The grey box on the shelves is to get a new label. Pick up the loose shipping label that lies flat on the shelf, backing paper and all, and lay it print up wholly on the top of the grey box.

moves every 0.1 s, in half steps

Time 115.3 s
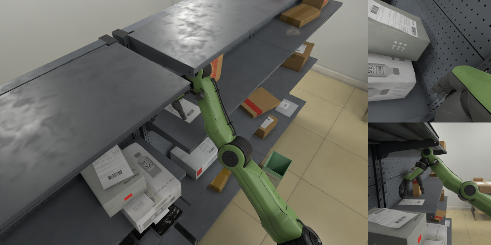C549 R485658395500600500400500494096t515488623i521606624m504606625r487607622e540655355

Rt500501500i500499500m500499500r500499500
R517496517498500506500t500509501i500491501m500491500r500491500
R542490544495502515500t500511501i500487501m500488500r500488500
R568486566493504523500t500515501i500486501m500488500r500488500
R583484576494506526500t500513500i500488500m500488500r500488500
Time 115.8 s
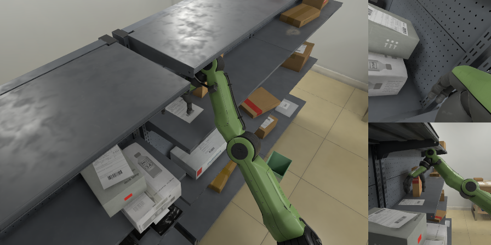C549 R494656405488599496401488496076t515501624i521591626m504594625r488594622e547654359

R590480574495508527500t500513500i500488500m500488500r500488500
R590476564498510527500t500513500i500489500m500488500r500488500
R592472555499510528500t500512500i500489500m500488500r500488500
R596468551501510530500t500504500i500495500m500494500r500495500
R599464545500512531500t500502500i500496500m500495500r500495500
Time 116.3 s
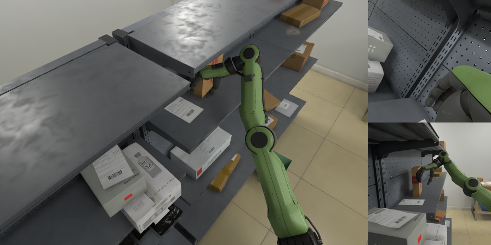C549 R515649421465593496406465504045t515517624i521576626m504578625r488578622e564655368

R599460538501514530500t500498500i500499500m500499500r500497500
R600458530502516531500t500509499i500493499m500497499
R599456526502518531500t500503500i500499500m500498500
R598454523502520531500t501511498i500493499m500496499
R595454518504522529500t500498500i500502500m500499500
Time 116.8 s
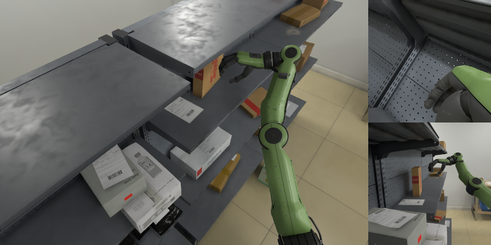C549 R541638430439579505423439517037t515522624i521572625m504574625r488575622e574656371

R595454512504524529500i500502500
R594454507504524529500
R593450498504524529500
R591448489505524528500
R585450481506524526500
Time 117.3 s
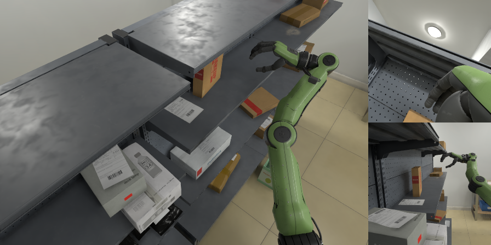C549 R568623432422557525450419530040t515519624i521574625m504574625r488575622e579654371

R579452475505522525500
R554464480503516518500
R523484491
R503498500502502501500
hold
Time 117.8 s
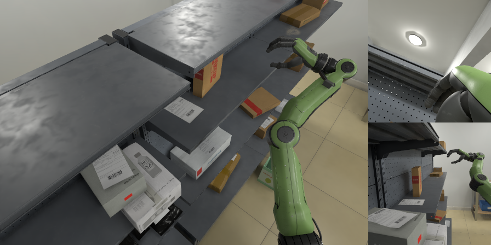C549 R577616429419548534462413532040t515519624i521574625m504574625r488575622e580651369

R498500499
hold
R500498497500500500500
R498498496
hold
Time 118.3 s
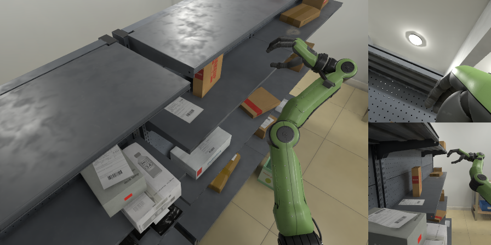C549 R577616429419548534462413532040t515519624i521574625m504574625r488575622e579651369

hold
hold
R500502500
R500508500e500508500
R500516500e500518500
R498526499e500526500
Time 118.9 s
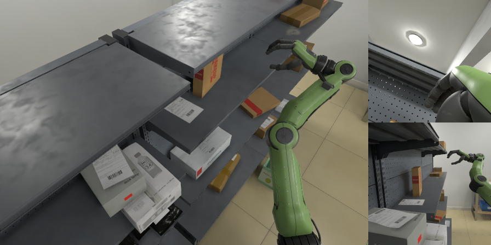C549 R577619429419548534462413532040t515519624i521574625m504574625r488575622e579653369

R498532499e500534500
R500540497e500540500
R500548497e500544500
R498554499e499548502
R498558499e500550503
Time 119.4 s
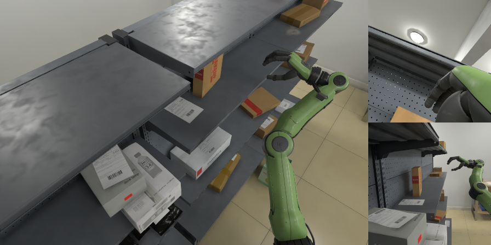C549 R577631429419549534461414532040t515519624i521574625m504574625r488575622e579664369

R498554499e500548503
R498548499e500546500
R498546499e500546500
R497546497e500546500
R497548497e500546500
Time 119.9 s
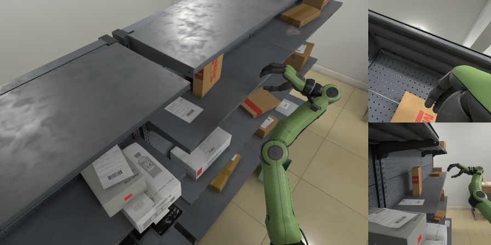C549 R577644429419549533461414533040t515519624i521574625m504574625r488575622e579677369

R498548499e500546500
R498546499e500546500
R498546499e500544500
R498548496e500546500
R498548496e500546500
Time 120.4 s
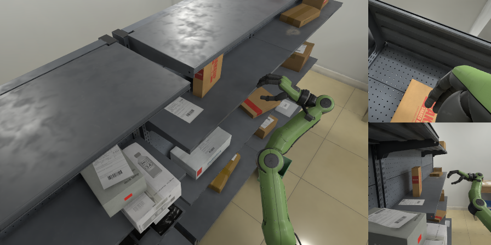C549 R577657429419549533461414533040t515519624i521574625m504574625r488575622e579689369

R498548499e500546500
R498546499e500546500
R498546499e500546500
R498548499e500546500
R498548499e500546500
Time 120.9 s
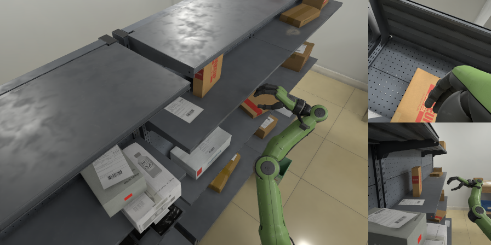C549 R577669429419549534461414533040t515519624i521574625m504574625r488575622e579702369

R498548499e500546500
R498546499e500544500
R497548497e500546500
R497546497e500546500
R498546499e500546500
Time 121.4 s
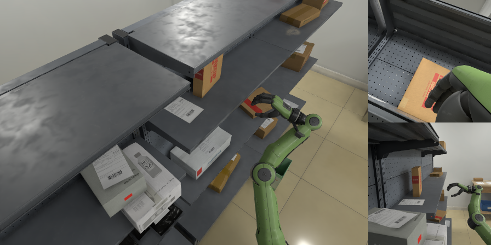C549 R577681429419549533461414533040t515519624i521574625m504574625r488575622e579714369

R500546497e500544500
R500542497e500544500
R498534499e500540497
R498526499e500530497
R498516499e500518500
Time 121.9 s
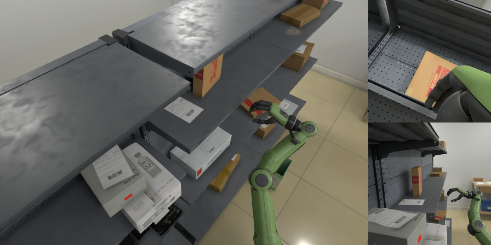C549 R577690429419548534462413532040t515519624i521574625m504574625r488575622e579725369

R501508498
hold
hold
R500500500
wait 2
R485482495500502500500
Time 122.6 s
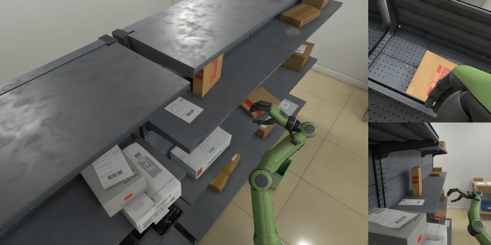C549 R577691429419548534462413532040t515519624i521574625m504574625r488575622e579726369

R465458489501504498500
R444440479504506498500
R436432477504508498500
R428434480506508500500
R424438485504506501500
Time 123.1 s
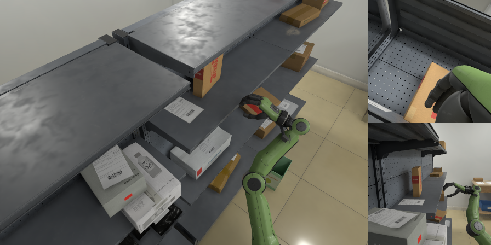C549 R561675424422548540463413532040t515519624i521574625m504574625r488575622e571721364

R418444488504506501500
R414450493506506500500
R409460499506506500500
R407468505504506498500
R406478509504504498500
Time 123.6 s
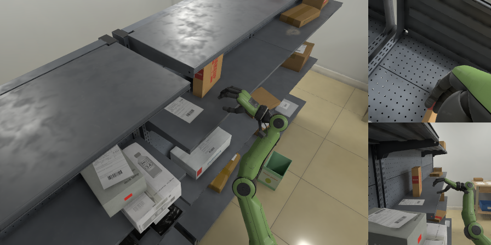C549 R537664423425547546463412530040t515519624i521574625m504574625r488575622e560720359

R403488512503504497500
R402496516503506497500
R402502516503506497500
R406508515503504497500
R413512513503502497500
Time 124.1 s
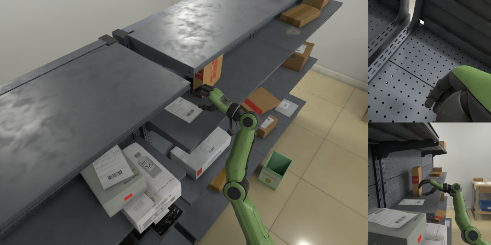C549 R514665427428548550462412530040t515519624i521574625m504574625r488575622e552722357

R427512511503502497500
R443512509503502497500
R465508504501502498500
R486502501
hold
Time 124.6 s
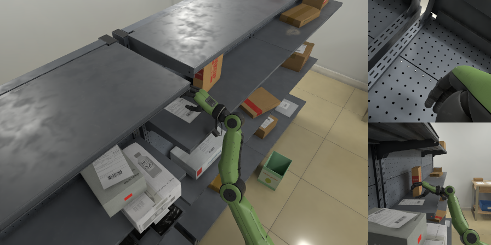C549 R501668428430549552461413529040t515519624i521574625m504574625r488575622e549724356

hold
hold
hold
R500500500
R500500503
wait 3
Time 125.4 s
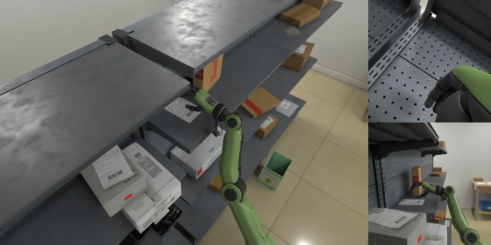C549 R501668429430549552461413529040t515519624i521574625m504574625r488575622e549724356

R499508504496498499500
R497518510493496499500
R495524515491496498500
R494524513491496498500
R494522510491494498500
